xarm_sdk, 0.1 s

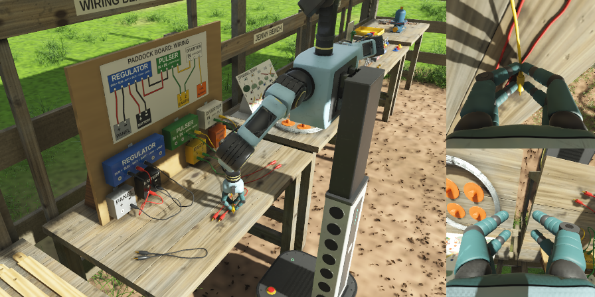R 298 -402 237, 6 2 -100, -18 98 1, 36, tips 19 -26 131, 19 26 131, -19 26 131, -19 -26 131. L 265 266 24, 3 -5 -100, -82 -57 0, 0, tips 19 7 130, 19 -7 130, -19 -12 130, -19 11 130. Base. Camera -415 1303 992, 50 -71 -49, -83 -56 -2
right.set_servo_cartesian([298.2, -402.2, 237.3, 179.7, 3.8, -169.8])
right.set_gripper_position(274)
right.move_thumb(18.7, -26.2, 131.0)
right.move_index(18.6, 26.0, 131.0)
right.move_middle(-18.6, 25.8, 131.2)
right.move_ring(-18.6, -25.8, 131.2)
left.set_servo_cartesian([265.2, 265.7, 24.3, 179.9, -3.4, -55.3])
left.set_gripper_position(0)
left.move_thumb(18.5, 7.2, 129.7)
left.move_index(18.6, -6.8, 129.8)
left.move_middle(-18.6, -11.8, 129.9)
left.move_ring(-18.6, 11.4, 130.2)
base.move(0.0, 0.0, 0.0)

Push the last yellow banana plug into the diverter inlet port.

right.set_servo_cartesian([298.0, -402.4, 237.4, 179.6, 3.9, -169.8])
right.move_thumb(18.7, -26.4, 131.1)
right.move_index(18.6, 26.1, 130.9)
right.move_middle(-18.6, 25.8, 131.1)
left.set_servo_cartesian([269.8, 258.9, 61.9, 180.1, -2.9, -58.3])
left.move_thumb(18.6, -8.1, 121.7)
left.move_index(18.6, 17.5, 114.4)
left.move_middle(-18.6, 14.3, 115.2)
left.move_ring(-18.6, -15.6, 115.4)
base.move(0.2, 0.0, 0.0)
